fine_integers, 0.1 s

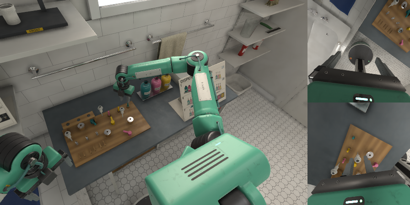R 594 -392 162, 0 0 -100, -98 -21 1, 32. L 454 122 371, 0 0 -100, 0 -100 0, 110. Base. Camera 149 98 957, 29 -56 -78, -84 -54 8
59355,-39244,16163,24395,-19721,-39,3188,45375,12168,37098,-31397,1,39,11000,0,0,0

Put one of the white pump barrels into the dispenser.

59349,-36148,14549,23419,-20867,-60,3188,45384,12203,37117,-31397,2,34,11000,-11,-4,3
